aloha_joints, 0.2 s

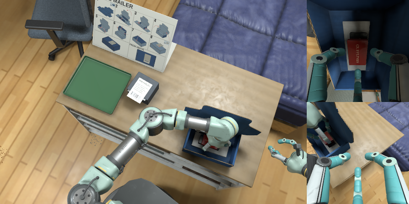R joints 81 46 -69 66 -90 84 -137, 654 -249 923, 28 67 -69, 67 -65 -36, 40, tips 0 -28 147, 24 14 147, -24 14 147. L joints 82 4 -81 71 118 -117 -27, 551 -31 810, 1 0 -100, 67 74 0, 67, tips 0 41 146, 36 -21 146, -35 -21 146. Torso joints 249. Base. Camera 186 29 2052, 27 21 -94, 61 -79 0
[1.428, 0.069, -1.405, 1.241, 2.059, -2.040, -0.474, 0.47, 0.000, 0.041, 0.146, 0.036, -0.021, 0.146, -0.035, -0.021, 0.146, 1.419, 0.804, -1.203, 1.150, -1.570, 1.461, -2.397, 0.28, 0.000, -0.028, 0.147, 0.024, 0.014, 0.147, -0.024, 0.014, 0.147, 0.249, 0.000, 0.000, 0.000]

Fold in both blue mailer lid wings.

[1.424, 0.231, -1.346, 1.535, 2.010, -1.972, -0.428, 0.43, 0.000, 0.040, 0.146, 0.035, -0.021, 0.146, -0.035, -0.021, 0.147, 1.419, 0.804, -1.203, 1.152, -1.571, 1.460, -2.394, 0.28, 0.000, -0.028, 0.147, 0.024, 0.014, 0.147, -0.024, 0.014, 0.147, 0.249, 0.000, 0.000, 0.000]
